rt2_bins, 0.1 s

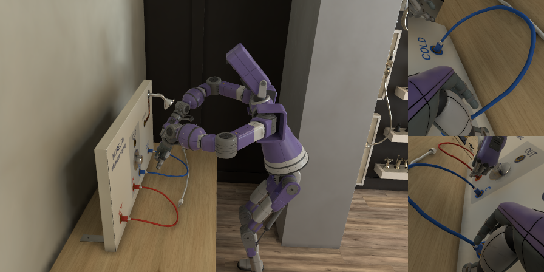R 589 -38 994, 38 5 -92, 27 95 16, 20, tips 15 22 125, 15 72 125, 6 43 74, -10 40 66. L 582 261 993, 37 44 -82, -25 90 36, 20, tips 15 -22 124, 15 -71 125, 6 -43 74, -10 -40 66. Base. Camera 322 1800 1875, 2 -91 -42, -100 -4 3

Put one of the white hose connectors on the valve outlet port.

0 124 121 128 123 131 116 201 128 128 128 128 128 128 128 128 128 128 128 128 122 132 128 126 126 142 203 128 128 128 128 128 128 128 128 128 128 128 128 128 128 128
